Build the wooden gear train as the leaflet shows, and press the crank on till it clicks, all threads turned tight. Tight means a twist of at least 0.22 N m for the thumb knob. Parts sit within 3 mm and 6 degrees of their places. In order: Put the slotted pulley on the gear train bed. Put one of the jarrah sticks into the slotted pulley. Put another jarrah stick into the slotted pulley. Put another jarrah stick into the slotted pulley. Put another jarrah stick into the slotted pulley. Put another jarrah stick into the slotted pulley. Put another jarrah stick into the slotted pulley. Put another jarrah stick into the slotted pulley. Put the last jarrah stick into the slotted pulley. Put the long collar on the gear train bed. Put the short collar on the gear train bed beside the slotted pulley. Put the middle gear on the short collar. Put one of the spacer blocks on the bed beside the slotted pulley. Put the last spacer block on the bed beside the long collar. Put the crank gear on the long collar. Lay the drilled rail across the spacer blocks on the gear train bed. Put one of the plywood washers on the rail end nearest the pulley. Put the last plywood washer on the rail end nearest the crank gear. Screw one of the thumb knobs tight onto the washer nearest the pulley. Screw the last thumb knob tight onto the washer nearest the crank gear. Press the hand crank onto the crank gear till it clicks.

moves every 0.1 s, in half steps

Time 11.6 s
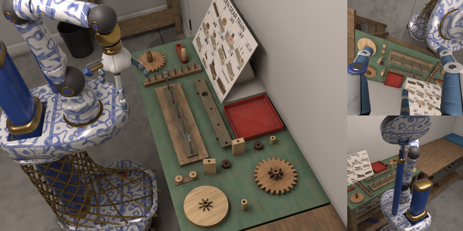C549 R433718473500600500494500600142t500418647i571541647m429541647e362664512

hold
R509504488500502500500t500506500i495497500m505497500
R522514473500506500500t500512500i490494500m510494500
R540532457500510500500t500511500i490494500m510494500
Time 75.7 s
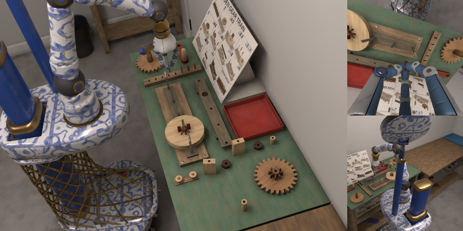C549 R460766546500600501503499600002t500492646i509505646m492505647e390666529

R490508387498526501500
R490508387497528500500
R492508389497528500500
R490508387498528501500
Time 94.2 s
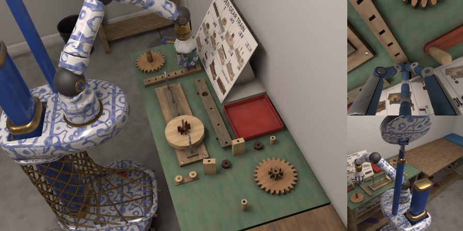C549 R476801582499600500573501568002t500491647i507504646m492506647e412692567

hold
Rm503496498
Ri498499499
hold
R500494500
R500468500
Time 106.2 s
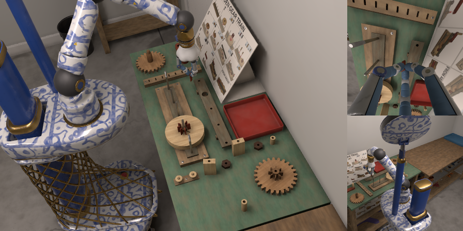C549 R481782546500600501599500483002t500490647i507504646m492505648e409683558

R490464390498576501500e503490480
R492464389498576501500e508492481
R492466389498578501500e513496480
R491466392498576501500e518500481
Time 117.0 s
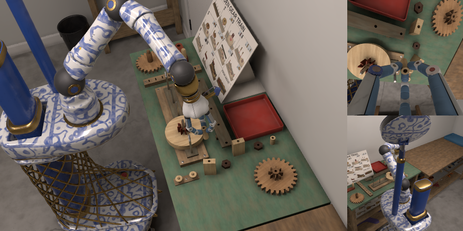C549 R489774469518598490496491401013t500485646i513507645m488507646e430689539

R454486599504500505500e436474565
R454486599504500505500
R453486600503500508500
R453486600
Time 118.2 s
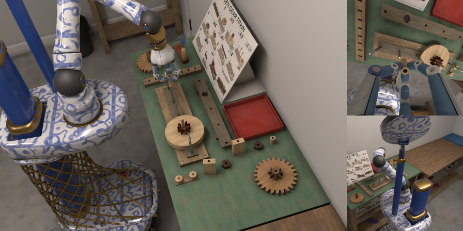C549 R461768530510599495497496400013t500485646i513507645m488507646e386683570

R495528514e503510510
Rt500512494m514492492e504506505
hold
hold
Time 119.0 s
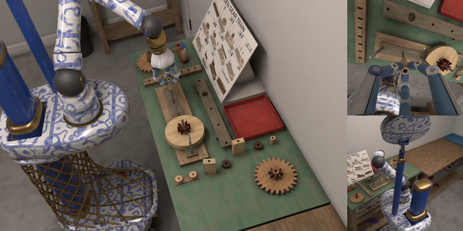C549 R460775532509600497497497400013t500485646i513507645m487507646e387684571

R500532500
R500544500
R500550500
R500552500
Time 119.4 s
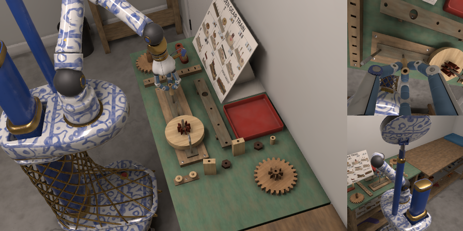C549 R460784532509600497497497400013t500485646i513507645m487507646e391686572

R500550500
R499548498i489492494m514491492e525516506
R499540498
R500528500
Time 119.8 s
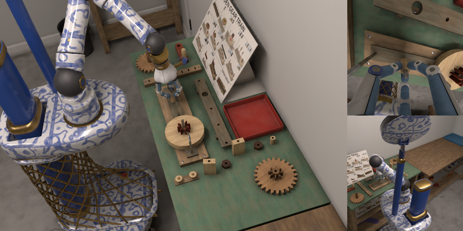C549 R460794532509600497497497400013t500485646i513506645m487507646e396689573

R500512500
R500504500
hold
hold
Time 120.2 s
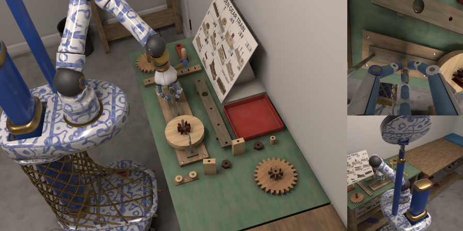C549 R460795532510599497497497400014t500484646i513507646m487507646e397689573

Rt500506497i494496497m507496496
Rt500499500i499500500m501500500
Ri501500500m499500500
Rt500499500i501501500m499501500
Rt500498500i502501500m498501500
Rt500497500i502501500
Ri503501500m497501500
Rt500498500i502502500m497502500
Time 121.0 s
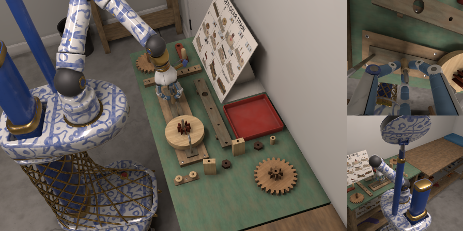C549 R460795532510599497497497400021t500480646i517508646m484508646e397689573

Rt500498500i502502500m497502500
Rm498502500
hold
hold
hold
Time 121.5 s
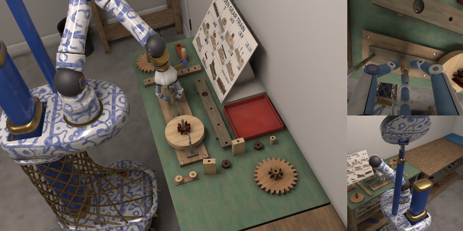C549 R460795532510599497497497400026t500478646i518510646m481511646e397689573

R500476500i501501500
R500450500
R499428498
R500420500t500499500m499501500e461482494
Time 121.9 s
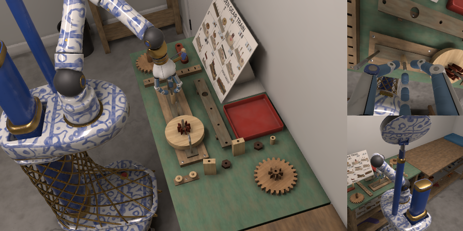C549 R460784532510599497497498400027t500478646i519511646m481511646e392686571

R500430500e468488497
R500448500e479492498
R502472499e490496500
hold
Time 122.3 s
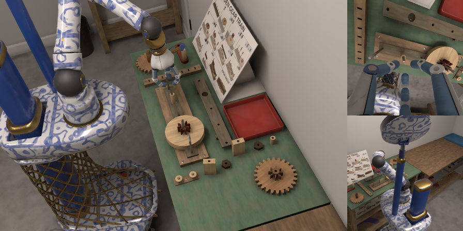C549 R460775532510599497497497400029t500478646i519511646m480511646e387684571

R500498500
hold
B500499500
B501493503
B504481509
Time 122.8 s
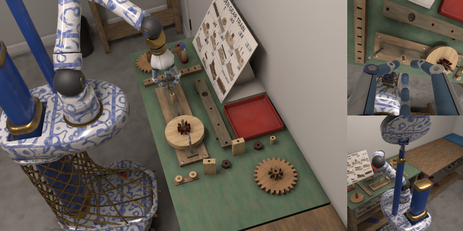C549 R460775532510599497497497400029t500478646i519511646m480511646e387684570

B507467516
B509455522
B510446526
B512440529
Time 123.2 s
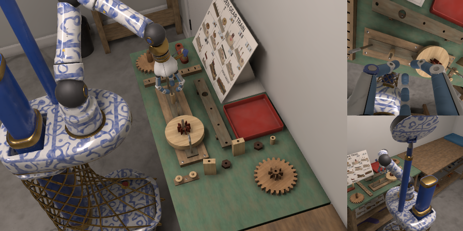C549 R463775521510599497503497400029t500478646i519511646m480511646e388684554

B513439530
B512440529
B511445526
B509453522
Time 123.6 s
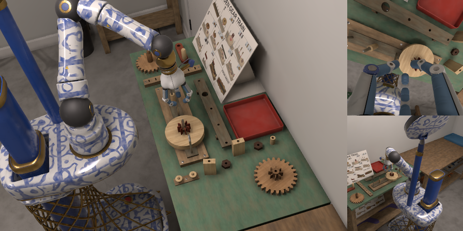C549 R469775507510599498511497401029t500478646i519511646m480511646e392684532

B507466516
B504479510
hold
hold
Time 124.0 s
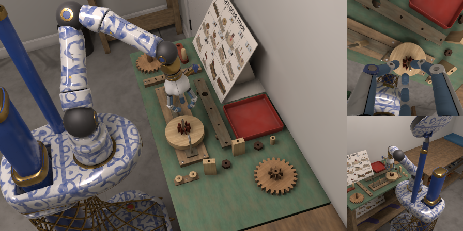C549 R473775499510600499515497401029t500478646i519511646m480511646e394684524

hold
hold
R521496492500494500500
R545496486498486501500
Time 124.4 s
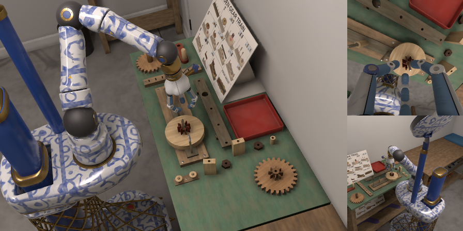C549 R474775498510599499516497401029t500478646i519511646m480511646e395684524

R572508479498478504500
R588522474498472504500
R597528470498470504500e610524487
R597528470500468503500e606534485
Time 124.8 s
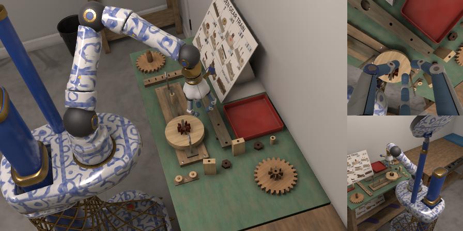C549 R491778493507600499534497406029t500478646i519511646m480512646e415686521

R596530471500468503500
R596530471498470501500
R597530472498470501500
R598530471501468502500
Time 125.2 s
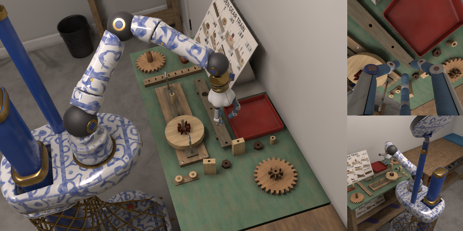C549 R511784487504600499554497416029t500478646i519511646m480512646e436696516

R597530470501468502500
R596530471501470502500e585562456
R595530474501470502500e580568450
R597532472500468500500e579574438
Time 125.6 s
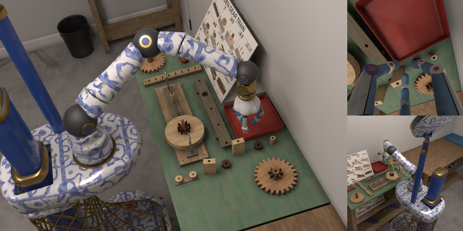C549 R531790481501600500571499430029t500478646i519511646m480512646e455709506

R597530470500468500500e576582425
R590530473501472502500
R566534481503478500500
R539536488502486499500
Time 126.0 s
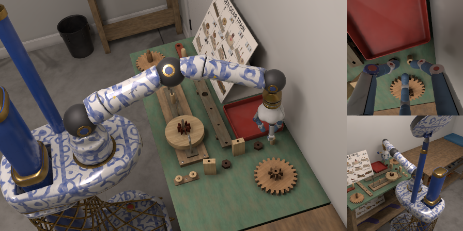C549 R548797476499600500584501445029t500478646i519511646m480512646e469726489

R518522497
hold
hold
hold
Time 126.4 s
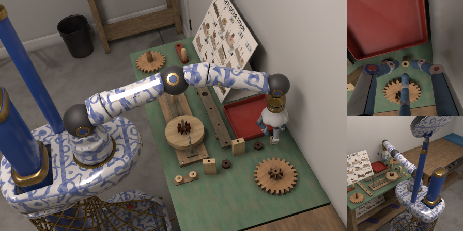C549 R550800475499600500585501447029t500478646i519511646m480512646e471730486

R502510503
R502522503
R500526503
R498522501
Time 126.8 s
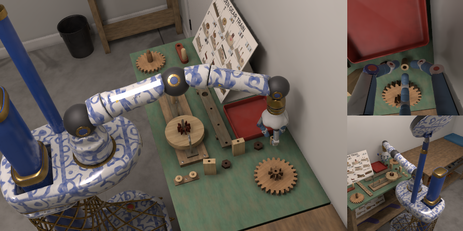C549 R551803475499600500585501447029t500478646i519511646m480512646e471732486

R500512500
hold
R500500500
Rt500502500i499499500m502499500
Rt500504500i497498500m504498500
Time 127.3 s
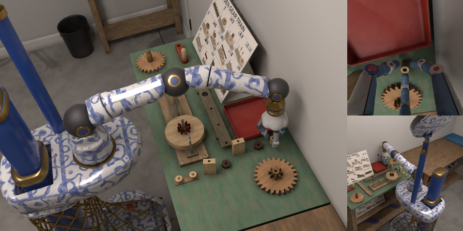C549 R551805476500600500585500447029t500478646i519511646m480512646e471732486

Rm504498500
Rt500504500i497498500m504498500
Rt500504500i497498500m504497500
Rt500504500i496498500m504498500
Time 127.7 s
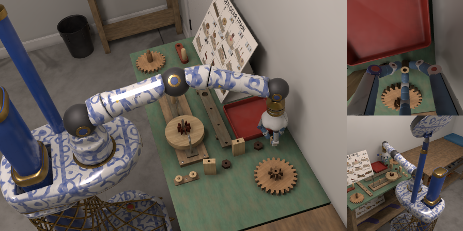C549 R551805476500600500585500447020t500482646i516509646m485509646e471732486

Rm503498500
Rt500503498i495498497m505497497
Rt500508496i490494494m511493493
Rt500512494i485492491m516491490
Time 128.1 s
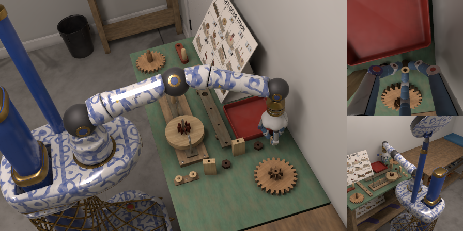C549 R551805476500600500585500447014t500485646i514507646m487507646e471732486

hold
Rm514492492
Rt500510495m513491492
hold
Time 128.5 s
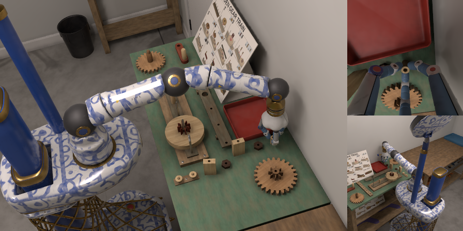C549 R551805476500600500585500447013t500486646i514507645m488508645e471732486

hold
R491472504
R479446508502504499500
R450440520502514499500
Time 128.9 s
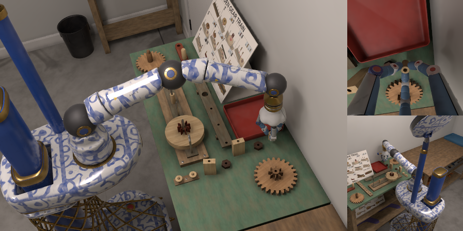C549 R548798477500600501584500445013t500486646i514507645m488507645e469727489

R424454532500520500500
R407464540500524503500e429420586
R402468539500526503500
R402470539500526503500
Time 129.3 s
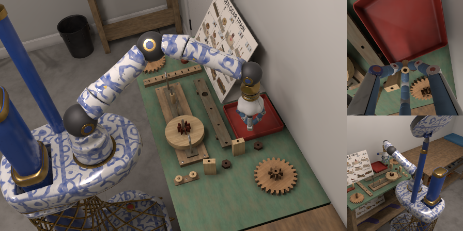C549 R531792484501600502575501433013t500486646i514507645m488507645e455709506

R403470540500526503500
R403468540500526503500
R404470539500526503500e414452542
R404470539500526503500e412456539
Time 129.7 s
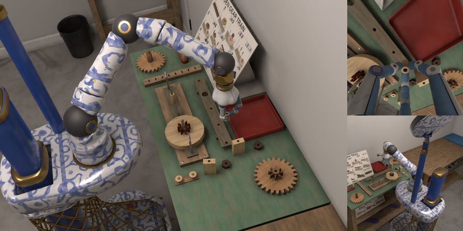C549 R508785493501600502559501419013t500486646i514507645m488507645e437696515

R404470539500526503500e410458530
R404470539500524503500
R403470540500526503500
R403470540500526503500
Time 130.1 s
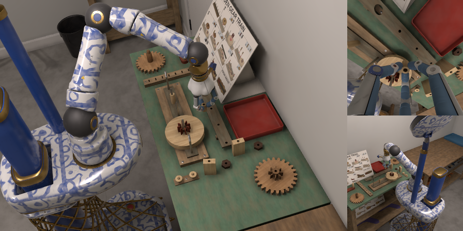C549 R488779502501600503543502410013t500486646i514507645m488507645e418687520

R404470539500526503500e399472508
R404470539500526503500e398480507
R410472540500524503500m512490492e402486503
R430486530500518503500e427496502
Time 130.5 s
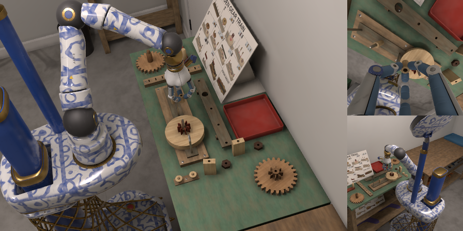C549 R469773510501600503527503404013t500486646i513507645m488507645e396681521

R456502518498512501500
R480506510
hold
R500500500501500502500
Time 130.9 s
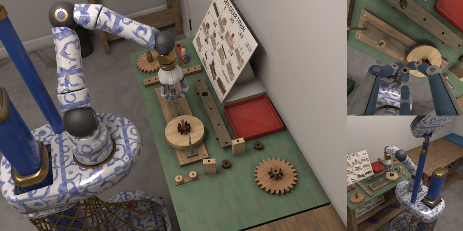C549 R465774512501600502524502403013t500486646i513507645m487507645e389682521

hold
hold
R500506500
R500516500
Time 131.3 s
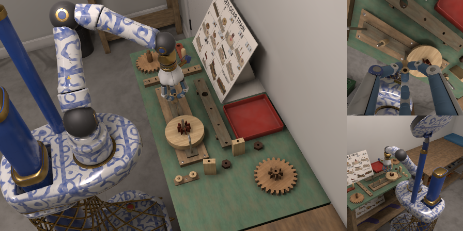C549 R465775512500600503524503403013t500486646i513507645m487507645e390682521

R500522500
R502524499
R500534500
R500548500
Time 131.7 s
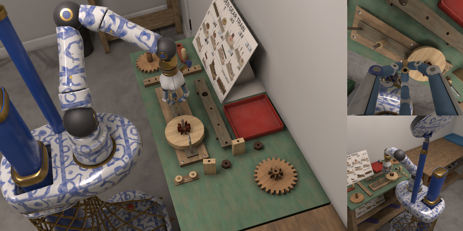C549 R465782512500600502524502403013t500486646i513507645m487507645e392683523

R500554500t500511494m513491493
R500554500
R500554500
R500552500
